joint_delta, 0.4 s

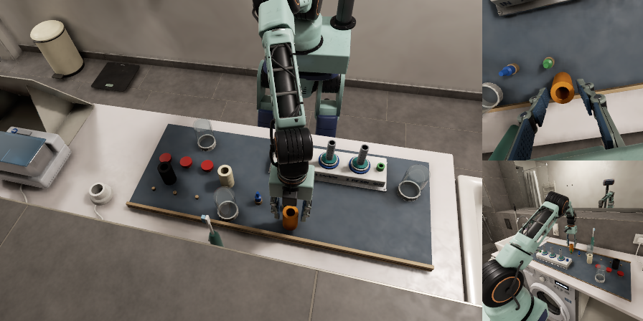R joints 10 54 26 64 -23 66 14, 663 44 82, 1 0 -100, -3 100 0, 55. Torso joints 419. Base. Camera 1085 81 914, -55 -19 -81, -20 97 -9

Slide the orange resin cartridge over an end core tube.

R499505497503500492504482 B500500500
